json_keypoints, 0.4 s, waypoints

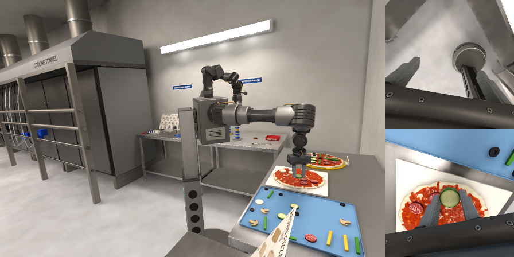R 479 -316 95, 0 0 -100, -99 17 0, 37. L 378 415 411, 0 0 -100, 0 -100 0, 110. Base. Camera -178 -1303 624, 8 98 -20, 99 -10 -8
{"right": {"points": [479.6, -315.1, 214.8, 507.4, -320.6, 94.7, 451.3, -310.9, 94.8]}, "left": {"points": [378.4, 414.5, 531.0, 378.5, 349.6, 411.0, 378.4, 479.6, 411.0]}, "base": [0.0, 0.0, 0.000]}

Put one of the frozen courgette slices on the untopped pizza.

{"right": {"points": [490.5, -222.4, 202.6, 517.4, -227.4, 82.6, 463.0, -218.0, 82.7]}, "left": {"points": [378.4, 414.5, 531.1, 378.4, 349.5, 411.1, 378.3, 479.5, 411.1]}}
